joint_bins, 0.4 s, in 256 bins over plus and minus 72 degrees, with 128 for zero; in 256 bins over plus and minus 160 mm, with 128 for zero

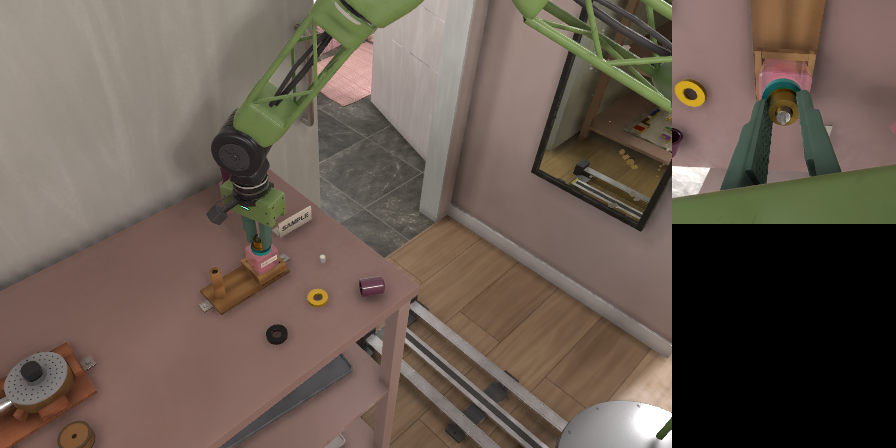R joints 2 59 85 0 37 107, 982 -35 931, 0 0 -100, 94 -34 0, 25. Torso joints 816. Base. Camera 693 659 1689, 14 -71 -69, -98 -19 0

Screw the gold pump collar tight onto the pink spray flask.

128 128 128 129 127 190 1 128 128 128 128
